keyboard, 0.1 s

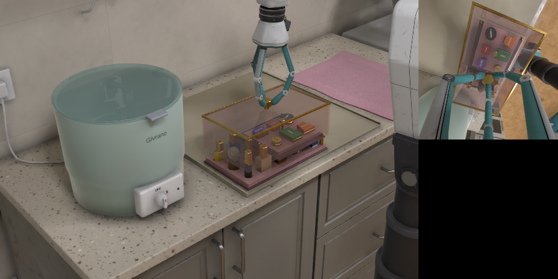R 115 715 1376, -5 100 -8, 48 -5 -88, 19, tips 0 -14 198, 14 9 198, -14 9 198. Base. Camera 879, -2 51 86, 100 4 0

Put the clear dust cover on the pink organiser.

> f2 z14
